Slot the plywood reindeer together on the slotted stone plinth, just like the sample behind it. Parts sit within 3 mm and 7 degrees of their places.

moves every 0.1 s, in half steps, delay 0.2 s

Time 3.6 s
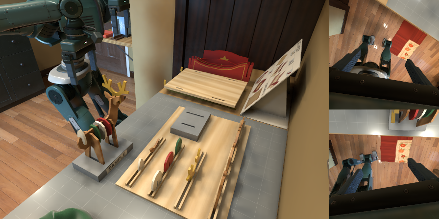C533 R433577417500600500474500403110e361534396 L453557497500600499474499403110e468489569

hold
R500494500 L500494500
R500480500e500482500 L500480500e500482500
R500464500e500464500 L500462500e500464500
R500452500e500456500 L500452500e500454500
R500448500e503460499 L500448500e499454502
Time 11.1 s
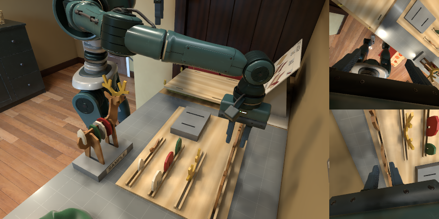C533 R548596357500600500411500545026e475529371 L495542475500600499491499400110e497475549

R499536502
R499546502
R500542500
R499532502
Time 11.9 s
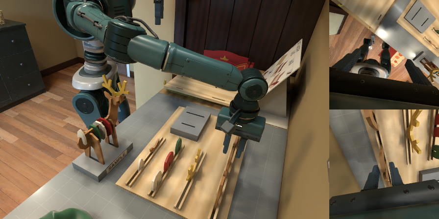C533 R548607358500600500411500545026e476534372 L495543475500600499491499400110e497475549

R500500500500500500474
hold
hold
hold
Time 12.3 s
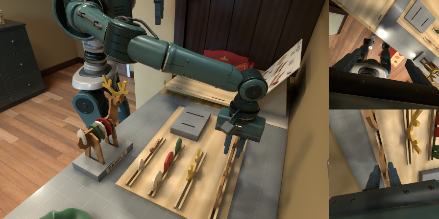C533 R548607358500600500411500545016e476534372 L495543475500600499491499400110e497475549

hold
hold
R500492500
R500474500
R502448501500498500500
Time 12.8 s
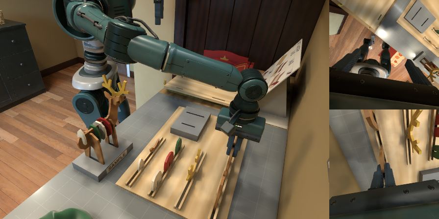C533 R548607358500600500411500545006e476534372 L495543475500600499491499400110e497475549

R501424503
R500416509500490500500
R496424521500478500500
R493442537500468500500e484472492
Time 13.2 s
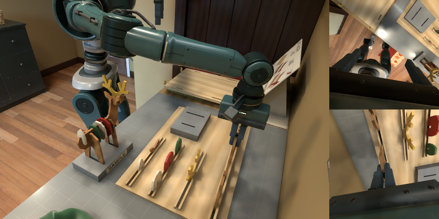C533 R548597358500600500410500544006e475530371 L495543475500600499491499400110e497475549

R488460550500464500500e482474491
R486476558500462500500
R485488564502460501500
R485496564502462501500
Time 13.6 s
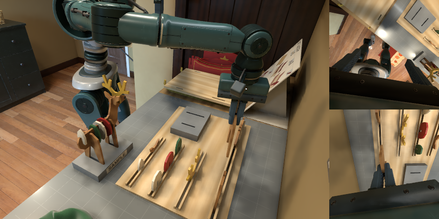C533 R547584365500600499403501526006e471524369 L495543475500600499491499400110e497475549

R487502565502462501500
R487506565500462500500
R484508566500462500500
R485510564500464500500
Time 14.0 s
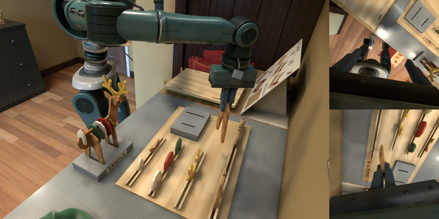C533 R544583380500600500400500494006e469523368 L495543475500600499491499400110e497475549

R485510564502464501500
R485510564502462501500
R485510564502462501500
R487510565500462500500
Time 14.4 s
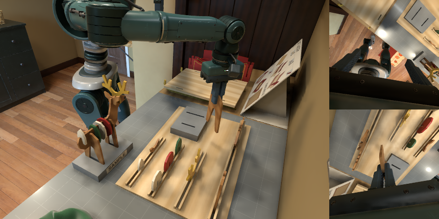C533 R541585393500600499405500468006e469524368 L495543475500600499491499400110e497475549

R488510563500462500500e517492511
R486510563500462500500e517494511
R485510564502462501500
R485512564502462501500
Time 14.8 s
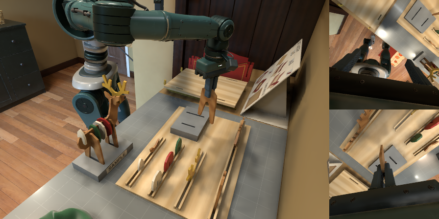C533 R538587406500600499418499443006e472523369 L495543475500600499491499400110e497475549

R486510563500462500500
R486512563500462500500
R486518563502462501500
R487526552502468501500
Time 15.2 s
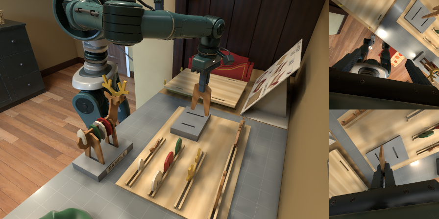C533 R536589418500600499434499425006e476524372 L495543475500600499491499400110e497475549

R490532538503478499500
R494528521500488500500
hold
hold
